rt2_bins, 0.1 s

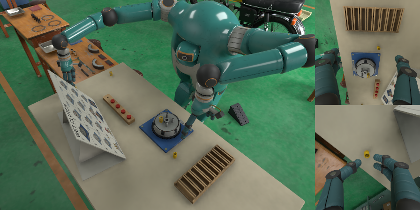R 630 -360 67, 4 4 -100, 64 76 6, 28, tips 0 -23 145, 12 22 146, -12 22 147. L 427 348 205, 0 1 -100, 100 0 0, 126, tips 0 76 145, 12 -74 146, -12 -74 147. Base. Camera 882 630 848, -46 -52 -72, -76 65 1

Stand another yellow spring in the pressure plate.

0 127 129 121 128 128 128 200 128 128 128 128 128 128 128 127 128 128 128 128 128 128 128 0 128 128 128 128 128 128 128 128 128 128 128 128
